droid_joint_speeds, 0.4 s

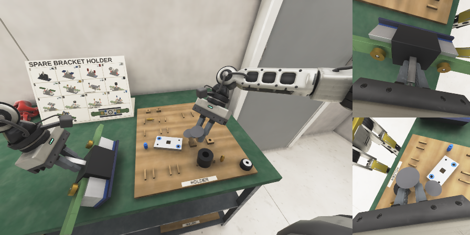R joints 92 62 -101 101 -53 75 -86, 384 -205 915, -27 54 -80, 90 44 -1, 16. L joints 96 53 -105 104 -75 67 -52, 429 176 890, -5 -31 -95, -99 15 0, 16. Torso joints 378. Base. Head -20 40. Camera 120 -29 1260, 72 -26 -65, -34 -94 0

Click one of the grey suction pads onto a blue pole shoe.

[0.22, -0.91, -0.14, 0.39, -0.69, 0.10, -0.12, 1.00, -0.49, 0.34, 0.22, -0.41, 0.83, -0.19, -1.14, 1.00, -0.004, 0.000, 0.000, 0.000, 0.00, 0.00]
